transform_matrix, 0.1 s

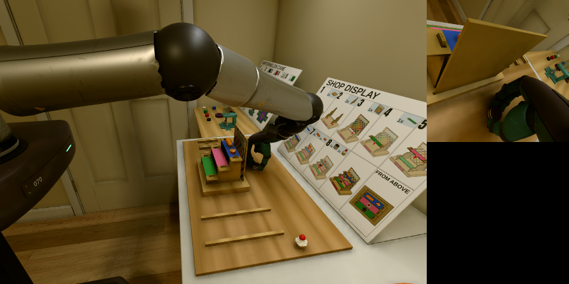R 629 173 25, 0 0 -100, -56 83 0, 18, tips 15 32 124, 23 65 125, 6 64 125, -10 41 64, -22 39 57. Base. Camera 388 -365 392, 17 88 -45, 98 -19 0
matrix: -0.831 -0.556 0.004 0.629 -0.556 0.831 0.001 0.173 -0.004 -0.002 -1.000 0.025; gripper: 0.018; thumb: 0.015 0.032 0.124; index: 0.023 0.065 0.125; middle: 0.006 0.064 0.125; ring: -0.010 0.041 0.064; little: -0.022 0.039 0.057
base: 0.000 0.000 0.000

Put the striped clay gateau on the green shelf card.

matrix: -0.840 -0.542 0.003 0.629 -0.542 0.840 0.000 0.173 -0.003 -0.002 -1.000 0.037; gripper: 0.003; thumb: 0.015 0.035 0.124; index: 0.024 0.064 0.126
